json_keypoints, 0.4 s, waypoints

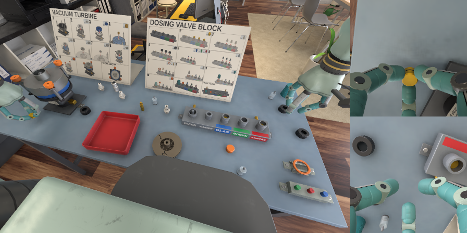R 505 -288 125, 0 0 -100, 20 98 0, 28, tips 0 -22 146, 19 11 146, -19 11 146. L 299 667 40, 0 0 -100, 67 74 0, 14, tips 0 16 146, 12 -7 146, -14 -7 146. Base. Head 14 52. Camera 97 21 486, 59 15 -79, 25 -97 0
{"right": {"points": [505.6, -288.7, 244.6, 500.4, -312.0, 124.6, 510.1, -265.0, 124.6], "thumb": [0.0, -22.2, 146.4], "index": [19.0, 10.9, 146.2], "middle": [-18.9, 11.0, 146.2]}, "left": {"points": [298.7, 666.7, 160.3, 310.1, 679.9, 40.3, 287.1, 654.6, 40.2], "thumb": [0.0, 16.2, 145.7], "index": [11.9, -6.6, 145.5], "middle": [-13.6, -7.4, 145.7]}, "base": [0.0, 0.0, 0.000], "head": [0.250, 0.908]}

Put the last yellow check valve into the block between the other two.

{"right": {"points": [542.6, -365.1, 254.2, 530.9, -386.0, 134.2, 555.2, -344.9, 134.2], "thumb": [0.0, -22.3, 146.5], "index": [19.1, 10.8, 146.1], "middle": [-18.7, 10.8, 146.1]}, "left": {"points": [295.4, 599.6, 255.2, 301.8, 607.5, 135.2, 288.4, 592.7, 135.2], "thumb": [0.0, 7.4, 141.7], "index": [0.1, 0.2, 139.0], "middle": [-1.6, -0.6, 139.1]}, "base": [-0.1, -0.1, 0.000]}
